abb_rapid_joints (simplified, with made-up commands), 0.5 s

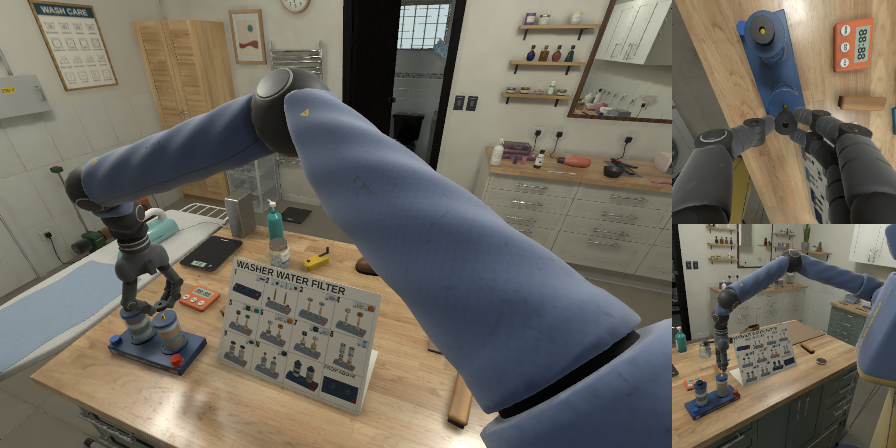R joints 108 -12 -121 68 -63 29 -137, 818 274 198, 0 0 -100, 63 -77 0, 19, tips 0 -22 176, 15 21 177, -15 19 178. Torso joints 801. Base. Camera 146 -23 780, 83 -22 -51, -25 -97 0
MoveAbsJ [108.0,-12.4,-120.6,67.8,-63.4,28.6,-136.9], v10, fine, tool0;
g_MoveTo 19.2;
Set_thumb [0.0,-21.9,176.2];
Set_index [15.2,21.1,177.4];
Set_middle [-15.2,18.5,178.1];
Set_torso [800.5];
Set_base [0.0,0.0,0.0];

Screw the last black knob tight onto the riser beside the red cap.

MoveAbsJ [108.0,-12.3,-120.7,67.8,-63.4,28.6,-137.0], v10, fine, tool0;
g_MoveTo 4.7;
Set_thumb [0.0,-11.8,172.9];
Set_index [15.2,13.4,174.7];
Set_middle [-15.2,9.8,175.1];
